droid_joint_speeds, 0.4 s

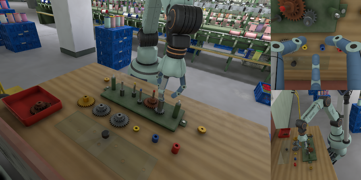R joints -39 23 87 -7 63 -17, 402 326 148, 0 -1 -100, 51 86 -1, 43, tips 0 -30 146, 25 15 146, -25 15 146. Torso joints 227. Base. Camera 841 449 446, -72 -42 -55, -54 84 8

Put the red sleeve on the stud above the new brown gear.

[-0.03, 0.64, -0.88, 0.01, 0.23, -0.02, 0.70, 0.000, 0.000, 0.000, 0.000, 0.000, 0.000, 0.000, 0.000, 0.000, 0.000, 0.000, 0.000, 0.000]
